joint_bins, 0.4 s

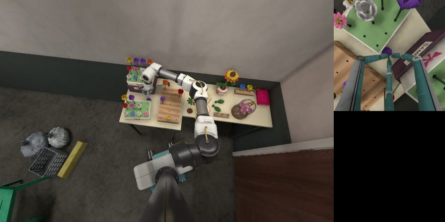R joints 69 27 -78 68 -103 77 -128, 619 -50 120, 4 16 -99, 98 -22 0, 13, tips 0 -12 200, 12 7 199, -11 6 200. Torso joints 478. Base. Camera 32 -26 1177, 34 -12 -93, -34 -94 0

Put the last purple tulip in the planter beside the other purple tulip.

128 128 128 128 128 128 128 0 128 134 128 122 125 128 133 125 128 128 128 128 128
